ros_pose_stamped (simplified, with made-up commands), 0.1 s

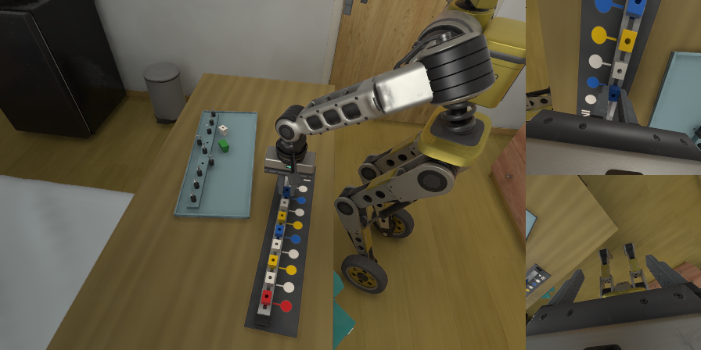R 341 -16 300, 0 0 -100, 0 -100 0, 110. L 218 528 35, 0 0 -100, 91 41 0, 17. Base. Camera -30 984 641, 39 -56 -73, -81 -59 1
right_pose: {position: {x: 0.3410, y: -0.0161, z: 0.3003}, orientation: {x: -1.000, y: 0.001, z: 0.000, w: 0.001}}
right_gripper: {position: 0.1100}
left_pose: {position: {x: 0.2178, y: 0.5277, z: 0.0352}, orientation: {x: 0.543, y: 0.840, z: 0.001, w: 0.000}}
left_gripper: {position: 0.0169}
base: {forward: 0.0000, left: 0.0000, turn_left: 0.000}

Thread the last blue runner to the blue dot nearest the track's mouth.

right_pose: {position: {x: 0.3411, y: -0.0161, z: 0.3003}, orientation: {x: -1.000, y: 0.001, z: 0.000, w: 0.000}}
left_pose: {position: {x: 0.2169, y: 0.5296, z: 0.0352}, orientation: {x: 0.543, y: 0.840, z: 0.001, w: -0.001}}
left_gripper: {position: 0.0000}
